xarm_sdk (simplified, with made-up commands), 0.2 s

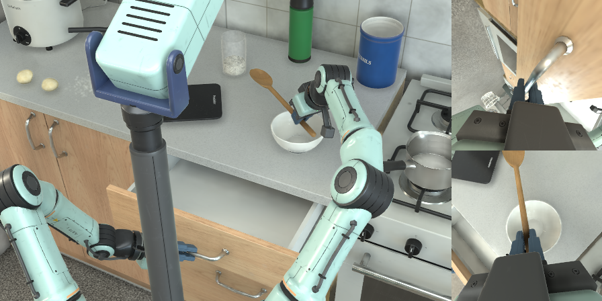R 484 -315 1034, 53 21 -82, 37 -93 0, 12. L 271 -19 805, 15 -88 -46, 52 -32 79, 12. Camera -738 -90 1987, 76 -2 -65, -6 -100 -4
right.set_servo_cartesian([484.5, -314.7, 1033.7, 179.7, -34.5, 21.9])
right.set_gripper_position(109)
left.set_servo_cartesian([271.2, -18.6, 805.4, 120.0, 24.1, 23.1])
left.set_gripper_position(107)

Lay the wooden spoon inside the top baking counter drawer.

right.set_servo_cartesian([447.1, -253.9, 1033.7, 179.7, -34.5, 33.9])
right.set_gripper_position(4)
left.set_servo_cartesian([269.7, -17.3, 803.4, 120.3, 24.3, 23.2])
left.set_gripper_position(4)
